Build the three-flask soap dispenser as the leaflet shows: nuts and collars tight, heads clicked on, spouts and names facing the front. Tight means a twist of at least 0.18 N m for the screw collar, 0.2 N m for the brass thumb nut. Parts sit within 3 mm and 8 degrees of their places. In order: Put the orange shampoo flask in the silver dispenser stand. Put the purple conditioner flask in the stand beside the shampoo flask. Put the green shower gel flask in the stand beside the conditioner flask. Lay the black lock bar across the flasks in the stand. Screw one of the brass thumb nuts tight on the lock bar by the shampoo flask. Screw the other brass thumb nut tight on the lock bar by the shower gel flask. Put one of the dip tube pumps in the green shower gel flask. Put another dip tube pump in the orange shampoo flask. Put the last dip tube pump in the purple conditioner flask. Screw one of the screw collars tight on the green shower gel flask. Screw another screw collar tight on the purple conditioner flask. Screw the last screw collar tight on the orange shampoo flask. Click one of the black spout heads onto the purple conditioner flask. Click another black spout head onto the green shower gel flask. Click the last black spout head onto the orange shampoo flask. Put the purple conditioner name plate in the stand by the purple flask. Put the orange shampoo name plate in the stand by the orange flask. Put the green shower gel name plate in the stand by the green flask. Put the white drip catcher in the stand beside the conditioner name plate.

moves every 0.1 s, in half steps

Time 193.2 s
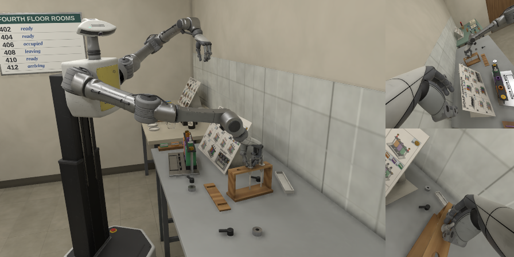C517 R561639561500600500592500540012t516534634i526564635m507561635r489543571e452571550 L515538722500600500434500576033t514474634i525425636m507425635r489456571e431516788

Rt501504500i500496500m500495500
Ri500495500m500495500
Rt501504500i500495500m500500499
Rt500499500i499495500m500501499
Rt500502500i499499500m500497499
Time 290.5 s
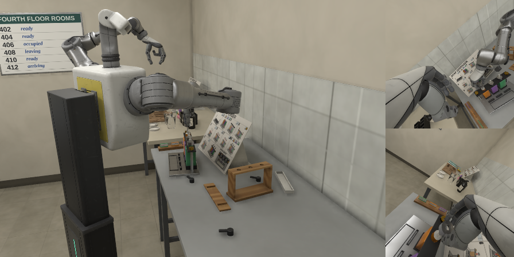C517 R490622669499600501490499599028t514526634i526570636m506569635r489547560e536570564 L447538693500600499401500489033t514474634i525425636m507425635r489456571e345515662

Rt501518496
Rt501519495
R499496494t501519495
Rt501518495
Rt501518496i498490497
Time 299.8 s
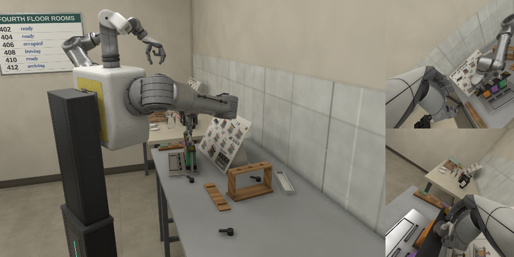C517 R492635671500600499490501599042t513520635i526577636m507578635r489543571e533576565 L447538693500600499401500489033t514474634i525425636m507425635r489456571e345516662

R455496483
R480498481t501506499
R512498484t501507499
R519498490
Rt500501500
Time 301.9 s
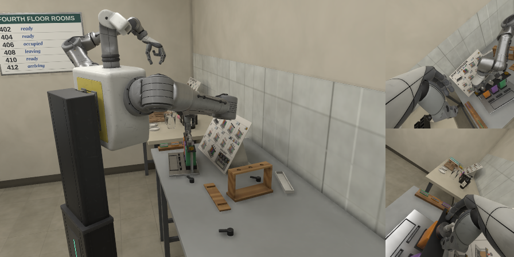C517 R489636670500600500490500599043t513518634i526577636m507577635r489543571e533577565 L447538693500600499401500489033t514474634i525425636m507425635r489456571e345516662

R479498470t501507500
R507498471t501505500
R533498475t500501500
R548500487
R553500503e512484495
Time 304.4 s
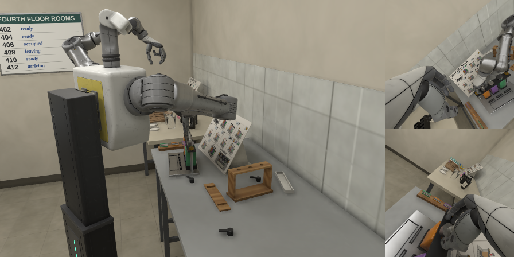C517 R488636669500600500490500599041t514520635i526578635m507578635r489543571e533577565 L447538693500600500401500489033t514474634i525425636m507425635r489456571e345516662

R517498488t501506499
hold
hold
R503498497
Rt500501500
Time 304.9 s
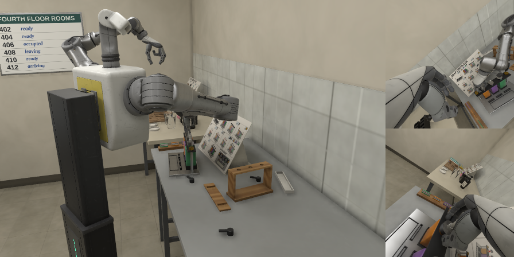C517 R490636668500600500490500599037t514525634i526578635m507578635r489543571e534577564 L447538693500600499401500489033t514474634i525425636m507425635r489456571e345516662

R500498498500486498500t500499500i500502500m500502500
R500500500500462498500t500498500
R501500502500446500500t500498500
R500498500500440502500t500498500
R499496498501452502500e496462517
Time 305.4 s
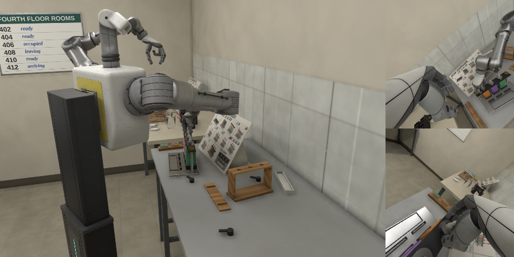C517 R490637669501600500457501590041t514523634i526580635m507579635r489543571e535570566 L447538693500600500401500489033t514474634i525425636m507425635r489456571e345516662

R497496497502476500500
R499496496
hold
hold
hold
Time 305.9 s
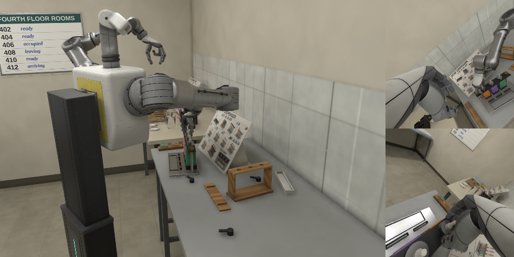C517 R490636669501600500447500585042t514522634i526580635m507580635r489543571e535567567 L447538693500600500401500489033t514474634i525425636m507425635r489456571e345516662

hold
R499500496
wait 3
R497498495t500503500i500497500m500496500
R495498495500500502500t501504500i500495500m500495500
Rt501504500i500495500m500495500
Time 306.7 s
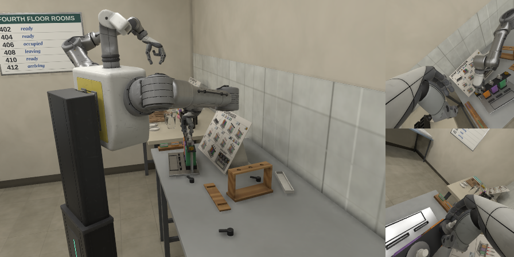C517 R490637668500600500447500585039t514523634i526578635m507578635r489543571e535568567 L447538693500600500401500489033t514474634i525425636m507425635r489456571e345516662

Rt500500501i500495500m500495500
Rt500499500i500495500m500495500
Ri500495500m500495500
Ri500495500m500495500
Ri500499500m500495500
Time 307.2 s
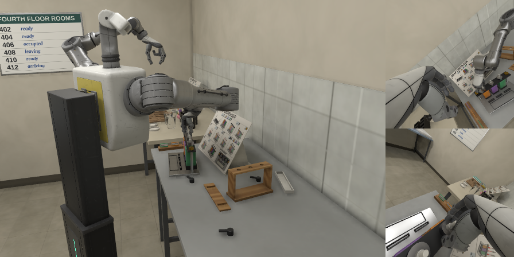C517 R490637668500600500447500585031t514522634i526570636m507569636r489543571e535568567 L447538693500600500401500489033t514474634i525425636m507425635r489456571e345516662

R499498496500514500500i500501500m500498500
R501498496500528500500t501517497i499493498m500494497r500500499
R501498496500534500500t503530492i498486495m500488494r501500497
R499498498500534498500t505541485i497479493m499482491
R499498498500536498500t504540485m499482491r500500497
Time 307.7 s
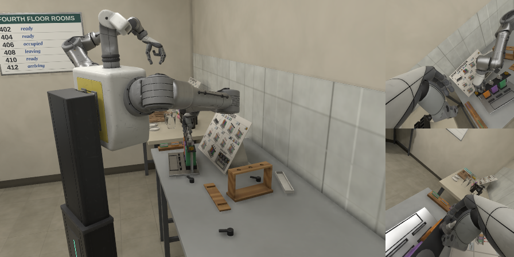C517 R490637668500600499465500594027t514525634i526569635m507568635r489543569e535571565 L447538693500600499401500489033t514474634i525425636m507425635r489456571e345516662

R499496498502536500500t504540484i496478492m498480490r500500497
R501496496502536500500t504540485r500500497
R501498496500536500500t504540485m499481491r500500497
R499498498500536498500t504540485m501483492r500501497
R497498497500536498500t504540484m501485493r500501497
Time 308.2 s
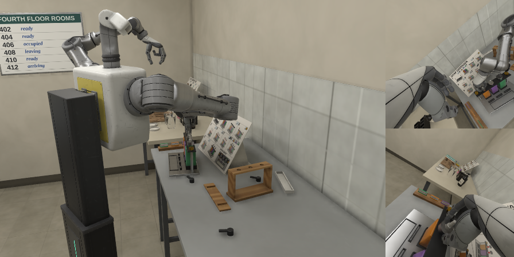C517 R491637668499600500496500600024t515526634i526569635m505564634r489543565e534577564 L447538693500600499401500489033t514474634i525425636m507425635r489456571e345516662

R495498497500536500500t504540484r500501497e481512512
R495498497500536500500t504540484r500501498
R495498497500538500500t504540484
R495498497500536500500t504540484m500486493r500502499
R492498498500524500500t504540484i496477491
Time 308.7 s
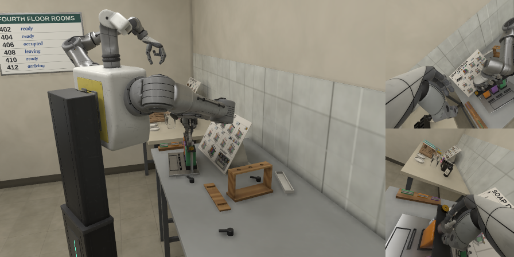C517 R491637668500600500530500595024t515526634i527569636m506563634r489545561e530581566 L447538693500600500401500489033t514474634i525425636m507425635r489456571e345516662

R492498498t504540484
Rt504540484
Rt504540484
R499498498500500500500t504540484m499487494
Rt504540484
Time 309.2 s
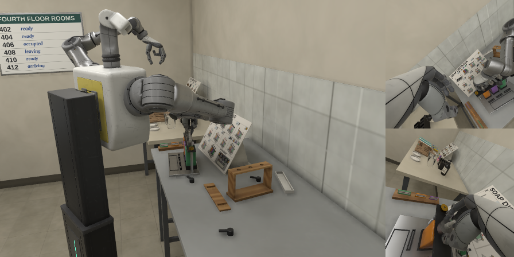C517 R492637668500600501532499595023t515526634i529569635m506563634r489547560e529581566 L447538693500600500401500489033t514474634i525425636m507425635r489456571e345516662

Rt504540484
Rt504540484
R500498498500500500500t504540484
Rt504540484
Rt504540484i493477491m501489495
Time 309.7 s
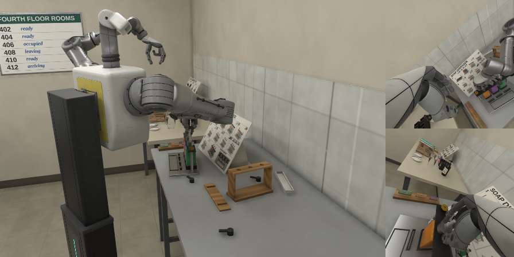C517 R492637668500600501531499595023t515526634i529569636m505562634r489547560e530581566 L447538693500600500401500489033t514474634i525425636m507425635r489456571e345516662

R499498498t504540484i493476490
R500498498500500500500t504540484m500490495
R499498498t504539484m499490495
Rt504539484i498477491
Rt503539484
Rt503539484
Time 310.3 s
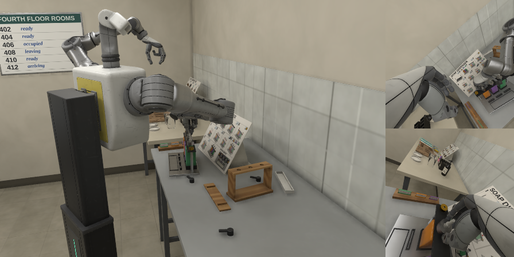C517 R492637668500600501531499595021t515527634i524569636m506561633r489547560e530581566 L447538693500600500401500489033t514474634i525425636m507425635r489456571e345516662

R496498499500502500500t501523494i499486496m500496498
R490498500498506500500t500502500i499499500m500499500
R487498501t500499500i499500500m500501500
R487498501i499501500m500501500
R488498497500500502500t500501500m500502500
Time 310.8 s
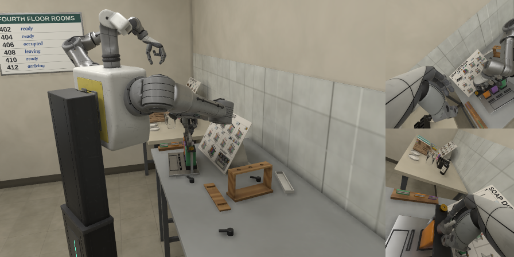C517 R492637668501600500534500594026t514524634i524570636m506562633r489547560e528582567 L447538693500600500401500489033t514474634i525425636m507425635r489456571e345516662

Rt500501500i500501500
R490498498t500498499i500505499m500505500
Rt499495499i500509499m501515501r500498505
Rt499493499i501510499m501520500
Rt499496500i501506500m501517500r500499506
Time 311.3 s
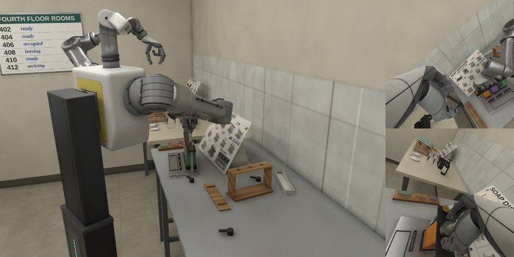C517 R490637668500600500534500594042t513519633i524579635m506576634r489545564e528582567 L446538693500600499401500489033t514474634i525425636m507425635r489456571e344516662

Rt500500501m501505501r500499506
Rt500503501m500498501r500499505
Rr500499504
Ri501499500
Rt500501500
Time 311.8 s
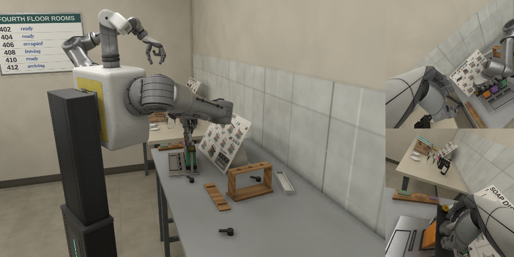C517 R490637668500600500534500594045t514520634i526581635m507581635r489544571e528582567 L447538693500600500401500489033t514474634i525425636m507425635r489456571e345516662

hold
hold
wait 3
Re507458514
R499498498e512414528
Re509390531
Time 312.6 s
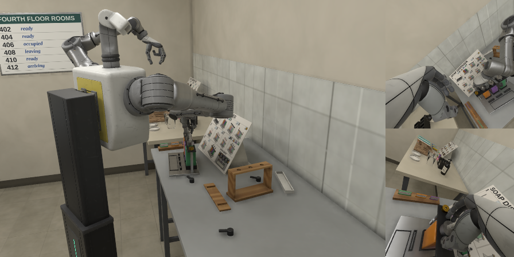C517 R490637668500600500534500594044t514520634i526581635m507581635r489544571e530573569 L447538693500600500401500489033t514474634i525425636m507425635r489456571e345516662

Re499388531
Re483390535
Re471394534
Re459400533 Le505500503
Re449408533
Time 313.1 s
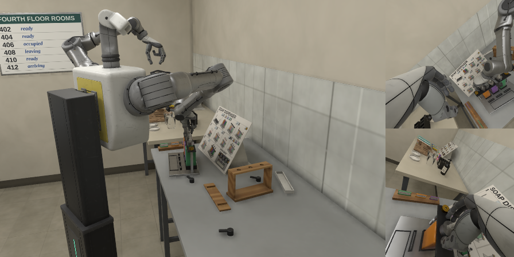C517 R490637668500600500534500594044t514520634i526581635m507581635r489544571e525544577 L447538693500600500401500489033t514474634i525425636m507425635r489456571e345516662

Re438414532
Re430426532
Re437440523
R501496496
hold
